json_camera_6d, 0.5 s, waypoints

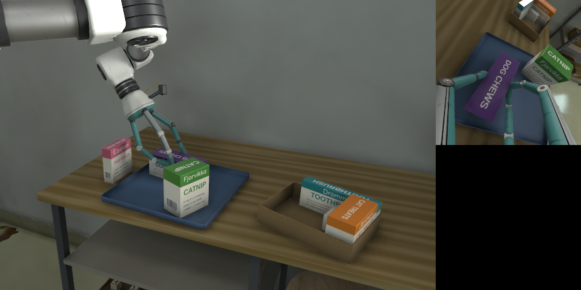R -125 42 1062, 51 86 0, -51 31 -80, 37, tips 0 -61 199, 5 5 198, -5 5 198. Base. Camera 510, 4 -93 -38
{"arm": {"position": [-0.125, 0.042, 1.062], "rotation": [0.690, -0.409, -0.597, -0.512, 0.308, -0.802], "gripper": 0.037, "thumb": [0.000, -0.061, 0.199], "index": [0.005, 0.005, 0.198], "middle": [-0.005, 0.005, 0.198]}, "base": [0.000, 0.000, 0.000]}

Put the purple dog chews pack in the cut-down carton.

{"arm": {"position": [-0.090, -0.033, 1.004], "rotation": [0.686, -0.405, -0.605, -0.523, 0.304, -0.796], "gripper": 0.022, "thumb": [0.000, -0.044, 0.199], "index": [-0.006, -0.008, 0.193], "middle": [0.008, -0.008, 0.192]}, "base": [0.000, 0.000, 0.000]}
